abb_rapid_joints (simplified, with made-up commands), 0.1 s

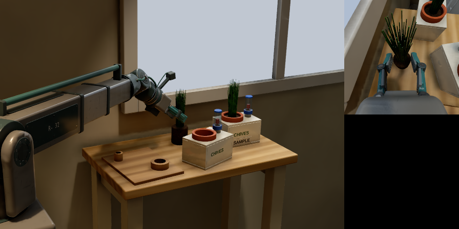R joints -42 85 138 138 -34 -44 -134, 767 526 100, 75 16 -64, 21 -98 0, 46. Torso joints 619. Camera -118 -1067 723, 45 83 -32, 88 -47 2
MoveAbsJ [-41.9,85.0,137.8,137.8,-33.5,-43.6,-134.4], v10, fine, tool0;
g_MoveTo 45.9;
Set_torso [618.5];

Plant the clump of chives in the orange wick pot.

MoveAbsJ [-41.3,84.4,143.8,143.8,-33.4,-42.9,-134.6], v300, fine, tool0;
